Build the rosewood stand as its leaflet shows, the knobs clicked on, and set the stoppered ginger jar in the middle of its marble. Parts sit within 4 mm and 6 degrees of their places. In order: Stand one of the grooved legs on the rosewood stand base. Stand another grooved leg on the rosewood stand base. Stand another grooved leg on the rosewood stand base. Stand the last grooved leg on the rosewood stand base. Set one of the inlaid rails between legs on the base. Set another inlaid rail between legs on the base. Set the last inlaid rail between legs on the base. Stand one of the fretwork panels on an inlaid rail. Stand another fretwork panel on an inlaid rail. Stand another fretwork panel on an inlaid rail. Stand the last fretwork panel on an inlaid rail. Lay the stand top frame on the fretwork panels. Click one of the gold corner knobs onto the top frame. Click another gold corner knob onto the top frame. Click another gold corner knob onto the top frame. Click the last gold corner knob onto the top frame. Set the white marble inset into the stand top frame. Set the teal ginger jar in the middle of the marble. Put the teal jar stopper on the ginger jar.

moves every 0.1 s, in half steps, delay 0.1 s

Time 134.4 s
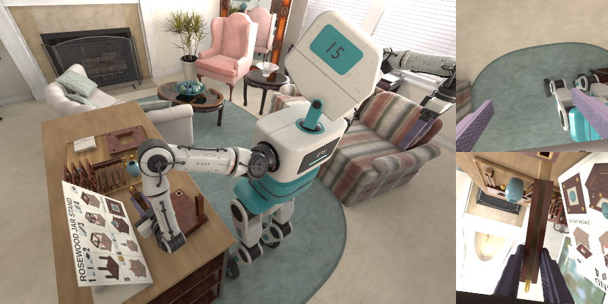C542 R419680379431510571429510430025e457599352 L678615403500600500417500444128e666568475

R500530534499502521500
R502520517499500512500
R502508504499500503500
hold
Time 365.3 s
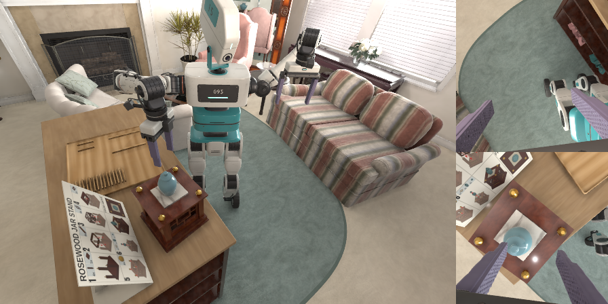C542 R449637395499600499528501596091e406593449 L579615464500600500400500492128e605567532

R490466589502500499527e457448561
R491472574e469458552
R495484543e484476531
hold
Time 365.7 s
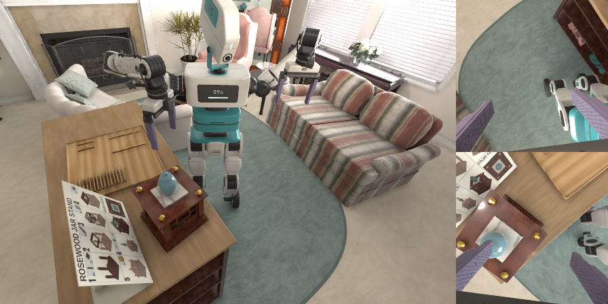C542 R447629412500600498529502596128e395582463 L579615464500600500400500492128e605568532

hold
R500502500503500501500
R498500501
hold
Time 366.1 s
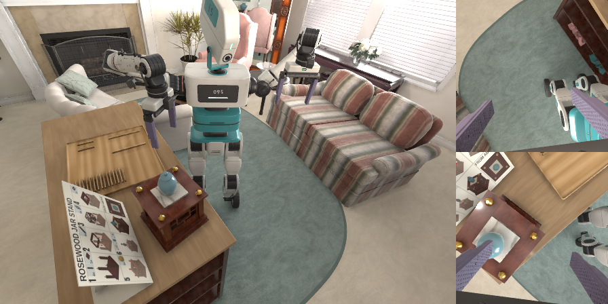C542 R447630413500600500529500596128e395581464 L579615464500600500400500492128e605568532

hold
hold
hold
hold
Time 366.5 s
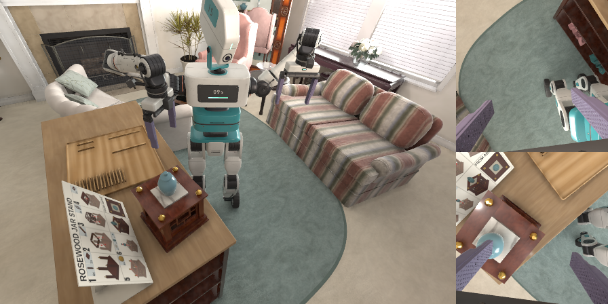C542 R447630412500600500529500596128e395581464 L579615464500600500400500492128e605568532

hold
hold
hold
hold
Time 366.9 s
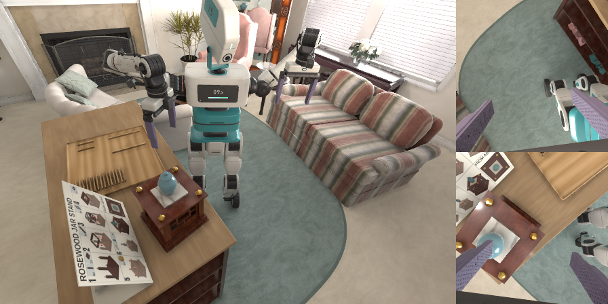C542 R447630412500600500529500596128e395581464 L579615464500600500400500492128e605568532

done
